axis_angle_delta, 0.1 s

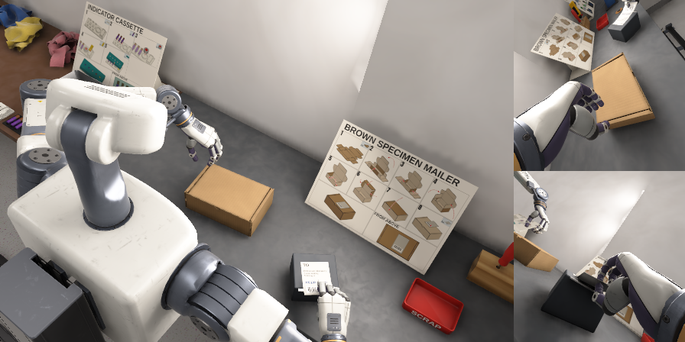R 397 -296 90, 73 49 -47, 39 27 88, 0, tips 18 38 105, 21 50 107, 6 45 63, -10 42 56, -22 41 51. L 529 207 144, -1 0 -100, -34 94 0, 31, tips 15 -24 124, 21 -70 125, 4 -70 125, -12 -71 121, -27 -73 109. Base. Camera -204 -427 1134, 59 35 -73, 57 -82 6

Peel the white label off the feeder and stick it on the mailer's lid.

right position: -0.2 -0.1 3.6; rotation: -0.17 -0.61 0.77 0.1; thumb: 0.2 0.5 -0.2; index: 0.0 -0.5 -0.3; middle: 0.0 0.0 0.0; ring: 0.0 0.0 0.0; little: 0.0 0.1 0.0
left position: 2.1 -0.9 -0.8; rotation: 0.04 -0.04 -1.00 8.5; gripper: 3.1; thumb: 0.0 0.0 0.0; index: 0.0 0.0 0.0; middle: 0.0 0.0 0.0; ring: 0.0 -0.1 0.0; little: 0.0 0.0 0.0
base: 0.0 0.0 0.0
